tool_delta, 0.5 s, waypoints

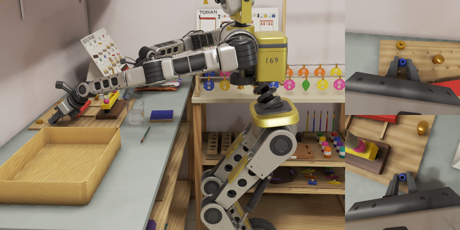R -227 565 2041, -48 85 -22, -42 0 91, 21. L -482 566 1751, -74 62 27, 34 0 94, 22. Base. Camera 591, -1 31 95, 100 4 0

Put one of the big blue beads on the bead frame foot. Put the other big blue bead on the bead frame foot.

R596495373483499529479 L592526374522498483478 B500500500
